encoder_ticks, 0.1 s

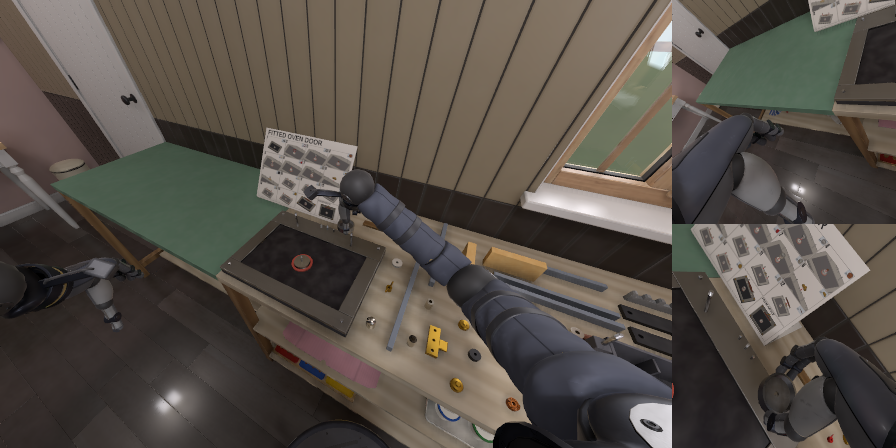R joints 52 21 -43 95 22 -97 49, 626 -133 145, 0 0 -100, 98 -17 0, 45, tips 15 15 124, 24 75 125, 6 75 125, -10 43 56, -22 42 51. L joints 46 89 -47 132 59 -68 58, 440 360 185, 0 0 -100, -99 -15 0, 96, tips 15 12 123, 21 -106 124, 4 -106 125, -13 -107 122, -28 -104 102. Torso joints 662. Base. Head -10 42. Camera 133 -15 600, 73 -13 -67, -18 -98 0
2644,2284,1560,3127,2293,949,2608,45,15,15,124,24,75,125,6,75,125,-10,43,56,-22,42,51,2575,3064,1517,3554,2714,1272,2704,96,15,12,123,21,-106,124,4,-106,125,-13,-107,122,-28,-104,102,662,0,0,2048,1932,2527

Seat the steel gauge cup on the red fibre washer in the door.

2665,2219,1513,3112,2266,919,2660,31,17,36,120,23,64,124,6,64,122,-11,43,56,-21,41,52,2576,3064,1518,3554,2716,1272,2704,96,15,12,123,21,-106,124,4,-106,125,-13,-107,122,-28,-104,102,661,0,0,2048,1932,2527
